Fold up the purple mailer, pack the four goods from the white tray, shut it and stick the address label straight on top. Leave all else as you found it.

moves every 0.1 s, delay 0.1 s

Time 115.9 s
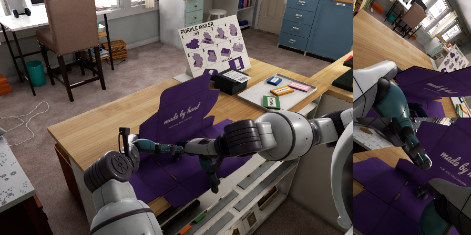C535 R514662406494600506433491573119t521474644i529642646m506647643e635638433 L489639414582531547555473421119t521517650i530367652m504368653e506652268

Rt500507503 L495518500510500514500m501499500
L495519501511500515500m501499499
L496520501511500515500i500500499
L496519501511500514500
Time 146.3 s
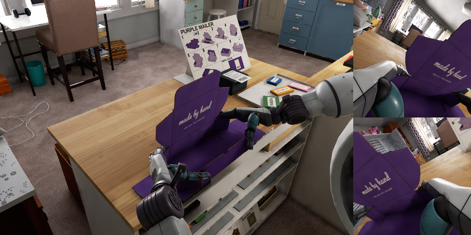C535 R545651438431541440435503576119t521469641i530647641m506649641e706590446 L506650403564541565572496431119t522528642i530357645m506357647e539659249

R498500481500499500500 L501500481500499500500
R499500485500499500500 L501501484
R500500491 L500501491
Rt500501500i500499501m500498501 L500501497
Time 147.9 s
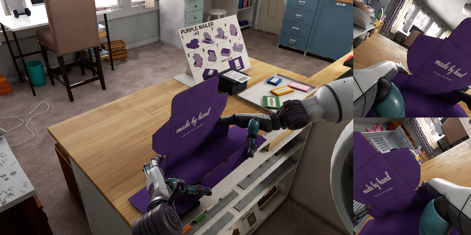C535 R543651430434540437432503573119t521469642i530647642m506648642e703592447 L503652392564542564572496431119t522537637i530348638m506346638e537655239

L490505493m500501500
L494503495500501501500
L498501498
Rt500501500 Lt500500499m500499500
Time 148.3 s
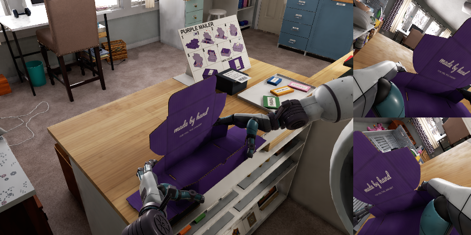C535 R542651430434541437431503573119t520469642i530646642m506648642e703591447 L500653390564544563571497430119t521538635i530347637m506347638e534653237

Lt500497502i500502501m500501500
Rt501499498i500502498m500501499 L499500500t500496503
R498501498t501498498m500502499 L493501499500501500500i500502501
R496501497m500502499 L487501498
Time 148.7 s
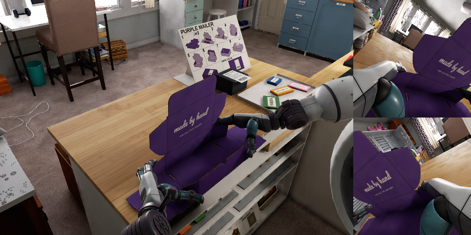C535 R542651430434541437431503573119t521471642i530647641m506648641e703592447 L499653389565544563571497429119t521536636i530349638m506348638e533653237

R495501497499501500500t500495497m500502499 L488500497500501500500t500498501i500501501m500501501
R498501501500500500500t500494496 L498501501500500500500t500499501m500500501 B500500500
Ri500500501 B500500500
L498503501500500500500i500501501
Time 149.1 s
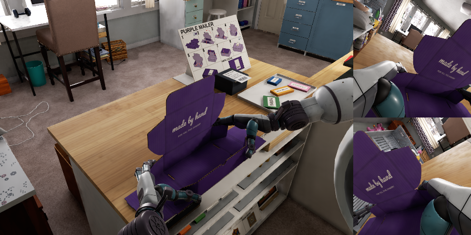C535 R542651430434541437431502573119t523472642i530649640m506651640e702593447 L498653389565543563570497429119t521534637i530350639m506348638e533653237

Rm499499500 Lm500501501
Rt504498499 L499503500t500499501
Rt505498499i500499500 L499501501
Rt505498499 L498501501500500500500i500501500e506504505
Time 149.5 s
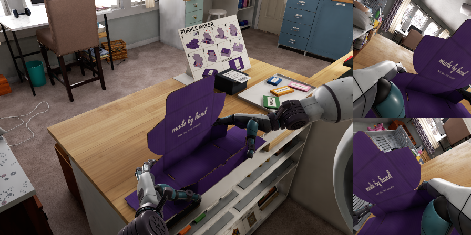C535 R542651430434541437431502573119t519468641i530649641m505650640e702592447 L498653389565543563570497429119t522534638i530350639m506349639e533653237

Ri500499500 Lt500500501i500501501m500501500e512507509
Rt504500500m500499500 Le516508510
Rt504501500
Lt500499501i500501501
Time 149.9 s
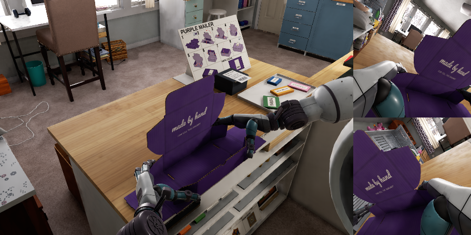C535 R542651430434541437431502573119t523469641i530648641m505650640e703592447 L498653390565543563570497429119t522533639i530351640m506350639e538655241

Rt501500500m501500500 Lm500500501
L500500500
Rt499499500m500500501 Li500502501m500501501
Rm500500501 L500500500t499499501
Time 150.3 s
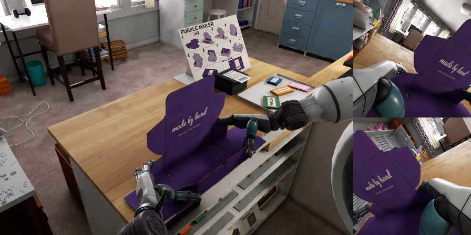C535 R542651430434541437431502573119t525470642i530648641m506650640e703592447 L498653389565543563570497429119t522532640i530351641m506349640e538655241

Rt498502501
Rt498501500
Rt498501500 Lm500501501
Lt500499501i500502501m500502501
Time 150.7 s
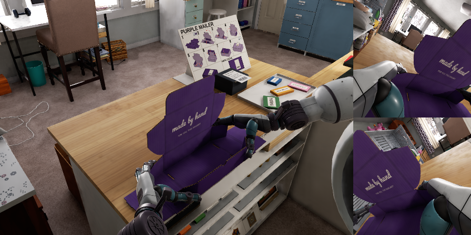C535 R542651430434541437431502573119t523471642i530648641m506650640e703592447 L498653389565543563570497429119t522531642i530352641m506350641e538655241

Rt499501501 Lt500498501m500502501
Rm499500500 Li500502501e496498498
L500500501i500502501m500501501e481490487
Le465481478
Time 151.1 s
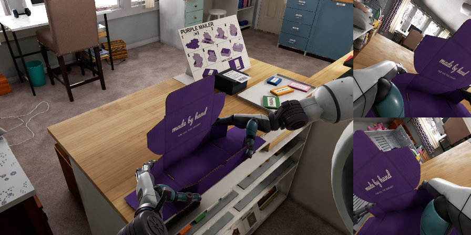C535 R542651430434541437431502573119t522471643i530648641m506650640e703592447 L498653389565543563570497429119t522530642i530354642m506352642e534654238

Rt500500499 Lt500499500i500502501m500501501e458475475
L498500500t500498501i500502502m500501501
Rt500499500 Lt500498501m500501501
Rt500499500 L498501500t500497501i500502501m500502501
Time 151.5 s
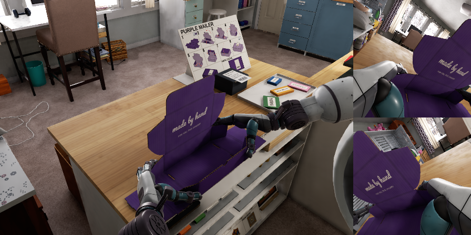C535 R542651430434541436431502573119t522472642i530648640m505650640e702592447 L498653390565543563571497429119t521528643i530355643m506353643e533653238

Lt500497501i500503501m500502501
Rt500501501 Li500502501m500502501
Rm501500499 Lm500501501e504502502
Rt500501500 Lt500499501i500501501m500501501e509505506
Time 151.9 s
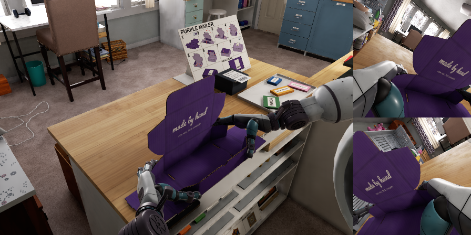C535 R542651430434541437431502573119t521470643i530648640m505650640e703592447 L498653390565543563570498429119t521525644i530358644m506356644e533653238

Lt500499501i500502502e514507509
Lm500501501e514508510
Rt500499500 Lt500499500m500501501
Lt500498500i500502501m500502501
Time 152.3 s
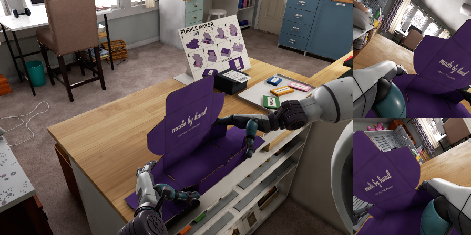C535 R542652430434541437431502573119t522471642i530648640m506650639e702592447 L498653390565543563570497429119t521524645i530359646m506357645e537655241

Rt501500500m499500501 Lt500498501m500502501
Li500502501
Lm500501501
Lt501499501
Rt500501501 Lt501499501 B500496500
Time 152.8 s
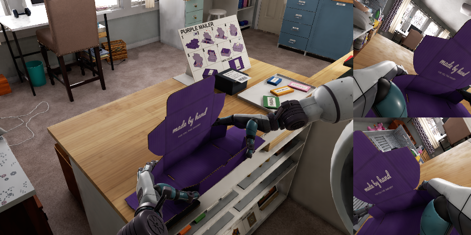C535 R542651430434541437431502573119t523470642i530648640m505650640e702592447 L498653390565543563570497429119t521523646i530360647m506359647e538656241

Rm500499500 Li500501501m500501501 B500490500
Lt500498501 B499483500
Li500502501m500501501 B499477500
Rt500499500 Lt500498501m500501501 B499472500
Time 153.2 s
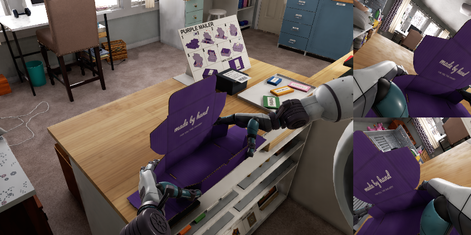C535 R545651433435541437431502572119t522471643i530648640m505649640e707592451 L501653393565543563570497429119t521522646i530361647m506360648e543656245

Lt501498501i500503502m500501501 B499469499
Rt500499499 Lt501496501m500502500 B499467499
Lt501495502i500504502m500502501 B498465500
Lt500495502i500505502m500502501 B498465500
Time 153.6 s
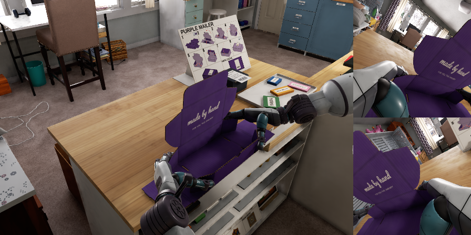C535 R556651442434541437431502573119t522470642i530648640m505649640e718592460 L512653402565543563570497429119t521520647i530362648m506362649e554656255

Lt500495502m500502501 B499467500
Lt500493502i500506502m500503501 B499469500
Lt501493502m500503501 B499473500
Lt501493502i500506502m500503501 B499478500
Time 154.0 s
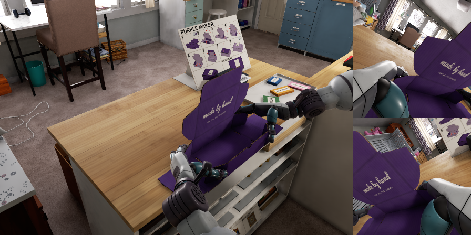C535 R567651451434541437431502573119t522469642i530648640m505649640e729592469 L523653411565543563570497429119t521517648i530364649m506363650e564656263

Rm500501500 Lt501493502i500507502m500504501 B499485500
Lt500493502i500507503m500504501 B500491500
Rt500499500 Lt500493502i500507503m500504501
Rt500498499 Lt500493502i499508503m500505502
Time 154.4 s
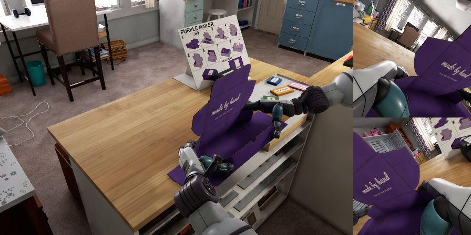C535 R572651455434541437431502573119t522469642i530648640m505650640e732592472 L528653415565543563570498429119t521513650i530367650m506366651e568656266

Lt500491502i499508503m500505502
Lt499490502
Rt500499500 Lt499490502i499507502m500505501
Rm500499500 Li499507502
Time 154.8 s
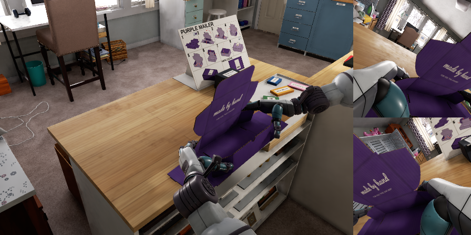C535 R571651455434541437431502573119t522468641i530648640m505650640e732592472 L527653415565543563570498429119t522511651i530369652m506368652e567656266

Lt499491502m500506501
hold
hold
R498500499 L497500499499500500500t499494501i500504501m500503501
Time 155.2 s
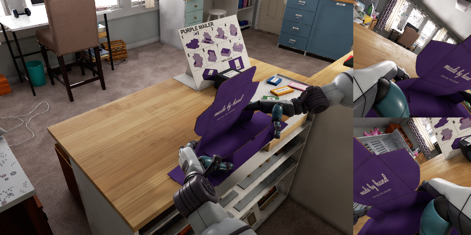C535 R571651455434541437431502573119t522467641i530648640m505649640e732592472 L527653415565543563570498429119t522511651i530370652m506369652e567656266

R496500499m501500501 L494500498498500500500t500499500i500501500m500501500
R495500498 L493501497t500501500i500499500m500499500
R495500498 L495502496t500501499i500498499m500499499
R495499498499501500500 L496503496t500501499m500499499
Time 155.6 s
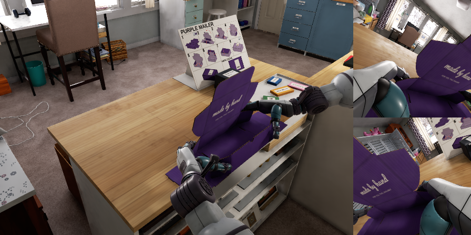C535 R570651454434541437431502573119t522467641i530648640m506650641e731594472 L525653414565544562570497429119t522514650i531368652m506367652e566655265

R496499499m499500500 L497502497i499499499m500499499
R497500499m499500499 Lt500503498i499497498m500496497
Lt500509495i499491494m499492494
Rt499501500 L500501500t502516491i499486490m499487491
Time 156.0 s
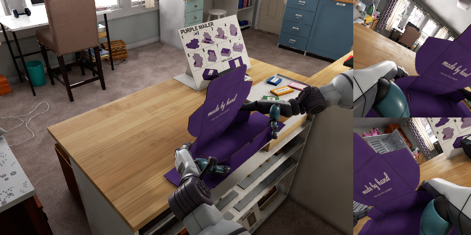C535 R568651454434540437432503573119t522467641i530648640m506650640e730595471 L524653413565544562570497429119t522519647i530363648m506362648e565655265

Lt502517490i499486489m500488492
Lt500515490i500492495m500493497
Lt496512491i500498500
Rt500499499i500502499m500501499 L499500500t498504496i501499500m500500501
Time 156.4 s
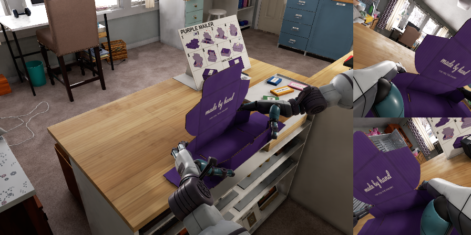C535 R568651454434541437432503573119t521467641i530648640m506650640e730595471 L524654413565544562570497429119t522537638i529349639m506351641e565655265

Rt500497495i500505496m500504496 L495499498t499500500i500503503m500504504
R499501501i500504497m500504496 L491499496t500499501i500507505m500508506
Rt501501497i500502498m500504497 L492499496i500510507m500510507
R498500501 L496499497i500511507m500511506
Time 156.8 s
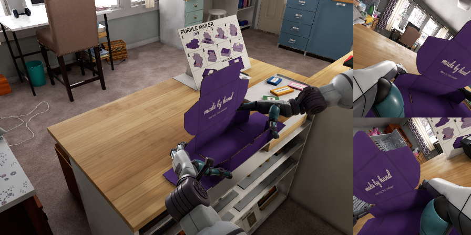C535 R568651454434541437432503573119t521464636i530652637m506654636e730595471 L522653411565544562570497429119t521539636i530356645m506358648e564654264

R499500501 L498499498i500499499m500511506
Rt500497497i500502499m500502499 L498499498m500511504
Rt500498499i500500501m500501500 L498499498t501496502i500503501m500500499
Rt500500501i500498501m500499500 L499499498t501490507i500511506m500500499
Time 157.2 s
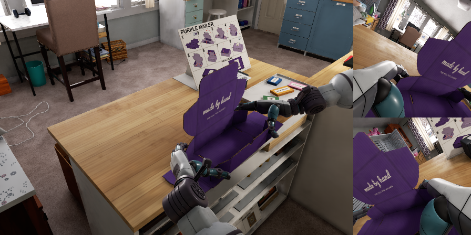C535 R568651454434540437432503573119t521464635i530653637m506657635e730595472 L521653410565544562571497429119t521538636i530357645m506368653e563654263

L499499499t500483510i500516507m500503500
Rm500499501 L499499499t500483508i500514505m500506501
Rt500502501i500499501m500499501 L499499499t500487505i500514504m500509502
Lt501487504i500512504m500508502
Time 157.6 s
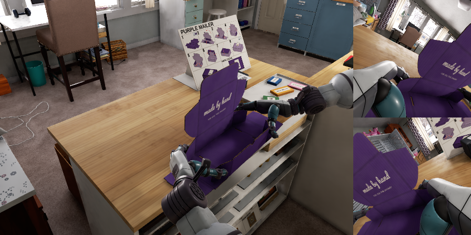C535 R568651454434540437432503573119t521464637i530651638m506655635e730595472 L520652410565544562571497429119t521520646i530372652m506371653e563653263

Rt500501501i500499501m500499501 Lt500482506i500518506m500514502
L500500500t500481505i500516504m500512501
Rt500499500 Lt499485504i500515502m500509500
Rt500499499i500501500 L501500501t500489504i500516498m500513499
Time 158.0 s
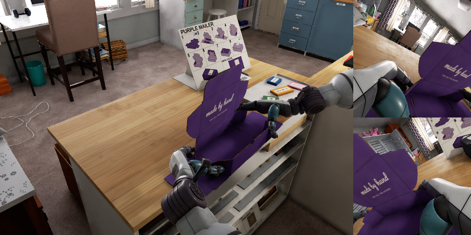C535 R568651454434540437432503573119t521465637i530650639m506654636e730595472 L520652410565544563571497429093t521501653i529389657m506387655e563653263

Rt500499499 Lt500492503i500511497m500510499
Rm500501500 L502500501t500498501i500503498m500505500
Rt501499499 L503500502t500501499m500502500
L503500503i501499500
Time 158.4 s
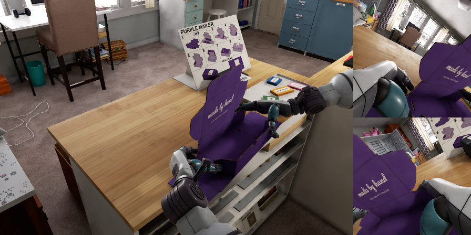C535 R568651454434540437432503573119t521463635i530651639m506655636e730595472 L520652410565544562571497429080t521497655i529396655m506396654e563653263

Ri500501499 L503500503i501501500
L503500503t501499500m500502500
L504500503t501498500i500502500
Rt501501501i500499500 L505500504i500503500m500502500
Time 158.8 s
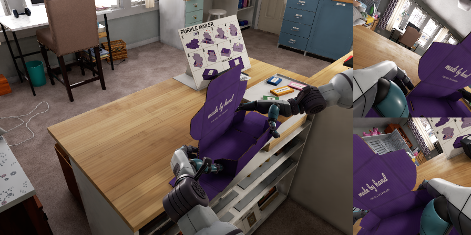C535 R568651455434540437432503573119t520462634i530652638m506655636e730595472 L521652411565544562571497429080t521498654i529396655m506399654e563654264

Rt501502502i500499501 L506500505
L507500506
L508500507
Rt501501500 L510500508
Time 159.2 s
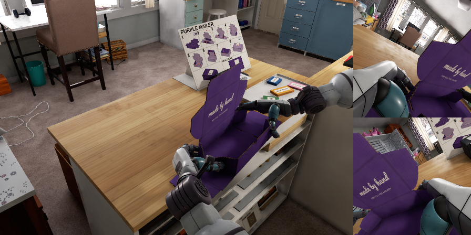C535 R568651455434540437432503573119t520462635i530652638m506655636e730595472 L523652413564544563571497430078t521497654i529397654m506400654e564655265

L511500509
L512501510
L515501512
L517502514
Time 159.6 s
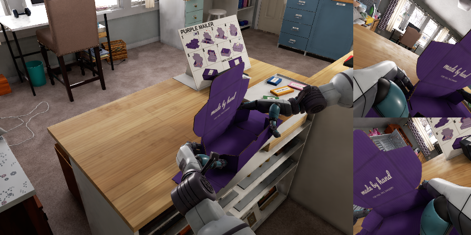C535 R569651455434541437432503573119t519460633i530652638m506656636e730594472 L525652416564544563572497430079t520497654i528395654m506400654e565655267

Rt503504503 L519502515
Rm500498501 L520502515e507506513
Rt504507505i500498501 L521502515e508506513
L522503516
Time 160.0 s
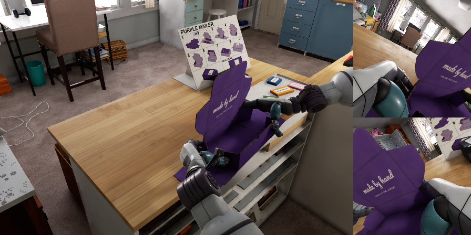C535 R570651456434541437431502573119t517458632i530652638m506656635e731592473 L528651419563544564573497431080t518496654i527393654m505398654e567657269

Rt505507505 L521503515
L520503514
hold
L517503510
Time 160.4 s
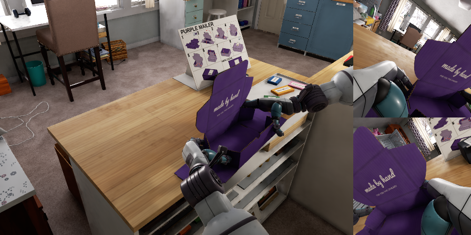C535 R571651457434541437432502573119t516457631i528654637m506655636e731591473 L529651420562545564573497432083t516497653i526390654m505397654e569658272

L511503505
L503502497
L489499484500505501500
L477495473500506504500t504499500m500502500
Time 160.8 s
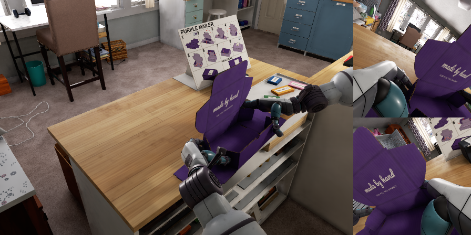C535 R570651455434540436431502572119t519458632i530653637m506655636e730593473 L527651417563545563572498430081t520497654i528391654m506399654e566656268

Rt501506504 L476492472501508509500t502497500i502509500m500501500e473484477
Rt499502502 L483491477502510513500t501498500m500502500
Rt499500500 L492492483502511515500t500497500i500503500m500499500
Ri500499500 L495492486502511516500t500496500m500499500
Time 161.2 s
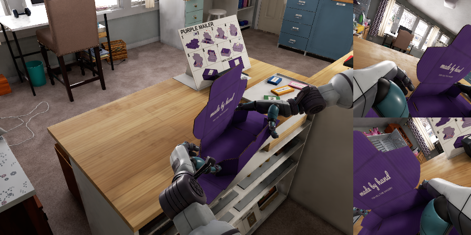C535 R568651454434540437432503573119t520463636i530651638m506655636e730595472 L520648406562555556561511422074t521494654i530400654m506400654e556650259

Rt500500499 L496494487502511516500t500495500i500502500m500499500
Rt501500500 L495494487503511516500t500501499i500496500m500498500
Rm500501500 L496495489502509513500t500499499
Rt500501501i500499501m500500501 L498498495501505506500t500497499
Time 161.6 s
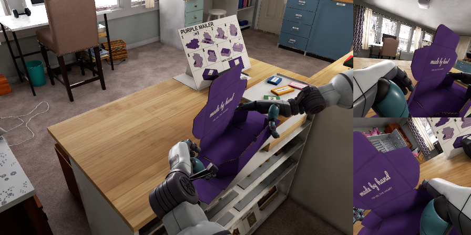C535 R568651454434540437432503573119t520462635i530651638m506655636e730595472 L518646401556566550546525415073t521492653i530399654m506398654e550645255

L500500499t500493500i500503500m500501500
Rm500499500 Lt500497500i500499500m500499500
L500500500500500500500i500499500
Ri500501500m500500499 L499499498501502503500
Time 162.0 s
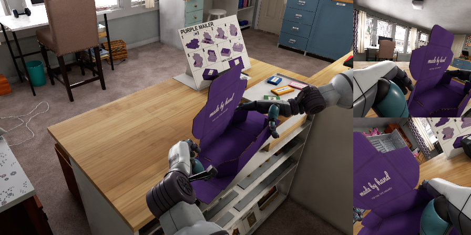C535 R568651454434540437432503573119t520462635i530651638m506654637e730595472 L518646400555567549543527414069t522487653i530397654m506397654e548644254

Rt501500500m500501500 L498498494501506508500
L497497491501509512500
Ri500499500 L497496490502510513500
L497498491502511512500
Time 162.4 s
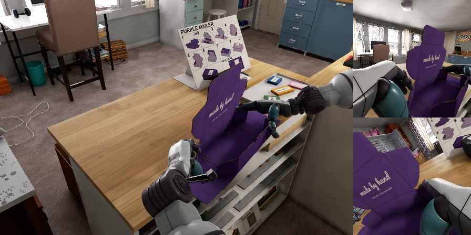C535 R568651454434540437432503573119t521462635i530653638m506655637e730595472 L516645397550575544528534411070t522487653i530397654m506397654e544641252

L498499491502512512500
L498499494501510510500
L499500497
hold
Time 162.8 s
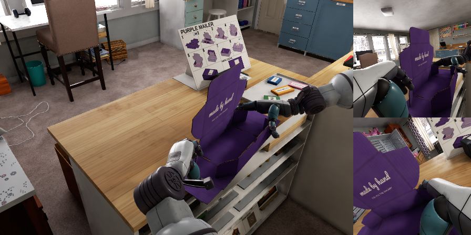C535 R568651454434540437432503573119t521462635i530652638m506655637e730595472 L515645394544580540512539409070t522487653i530397654m506397654e540638251

R500500500
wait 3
R500500499
hold
hold
L500500500500500499500
L500502501499495494500t500504500i500496500m500497500
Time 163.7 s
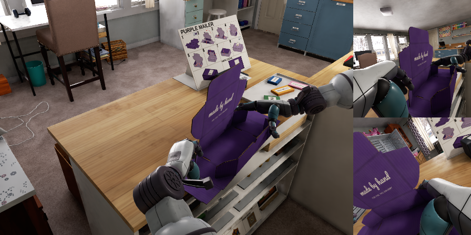C535 R568651454434540437432503573119t521462635i530652637m506655637e730595472 L515645394545580539512538408070t522487653i530397654m506397654e540638251

L500505502499490489500t500507500i500493500m500493500
R500500500 L500506502499488487500t500510500i500490500m500490500
L500505501498487486500t500511500i500490500m500489500
L500505502498487486500t500511500i500489500m500489500
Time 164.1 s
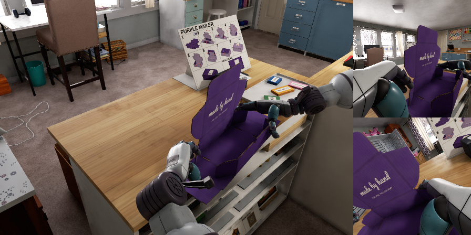C535 R568651454434540437432503573119t521462635i530652637m506655637e730595472 L516646395551573545530533411087t521496653i530388655m506388654e546641250

L501506502498487486500t500511500m500490500
L501506502498487486500t500508500i500492500m500492500
L501505502498487487500e522509501
L501505501498488487500
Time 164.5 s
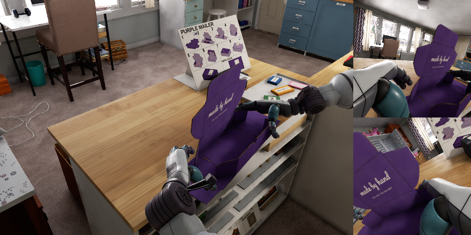C535 R568651454434540437432503573119t521462635i530652637m506655637e730595472 L516648396556564552551523417111t521508653i530377655m506376654e552643249

L501506502498488487500
L501506502498487486500
L502506502499487486500
L506507506499489488500
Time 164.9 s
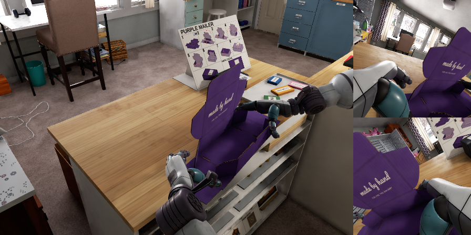C535 R568651454434540437432503573119t521462635i530652637m506655637e730595472 L516650397558553562570506429114t521509653i530375655m506375654e564648251

L509509512500491490500
L513510516501494493500
L515510517501498496500t500498500i500502500m500503500
L510506512501501499500i500501500m500501500
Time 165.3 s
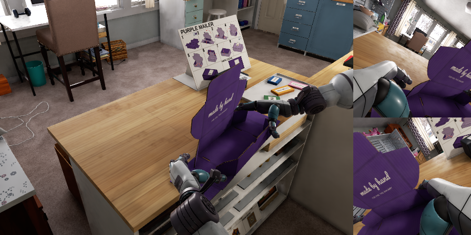C535 R568651454434540437432503573119t521462635i530652637m506655637e730595472 L521653403557544569578497438114t521509653i530375655m506375654e573652256

L503502505500502500500t500495502i500503501m500503501
L498500502500502500500t500498500i500502500m500503500
L497499502500502500500t500496500i500504500m500505500
L497500502500502500500m500505500
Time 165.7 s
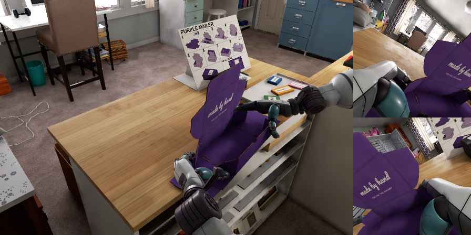C535 R568651454434540437432503573119t521462635i530652637m506655637e730595472 L522654405559544568576497436106t521505654i530379655m506379654e570653257

L498500503500502500500t500497499i500503499m500505500
L498500503500502500500t500497500i500504500m500505500
L498499503500502500500t500495500i500505500m500505500
L497500503500502500500t500494500i500505500m500505500
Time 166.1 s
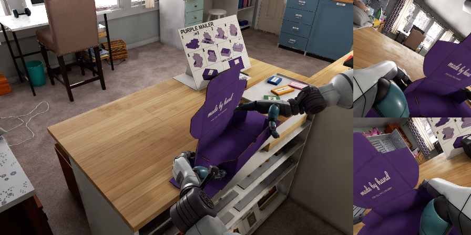C535 R568651454434540437432503573119t521462635i530652637m506655637e730595472 L521654407561544566574497433096t521501653i530383655m506385654e567652258

L498500504500502500500t500494500i500506500m500505500
L499500504500503500500t500495500i500505500m500505500
L499500504t500495500i500505500m500505500
L498500504500502500500t500495500i500499500m500505500
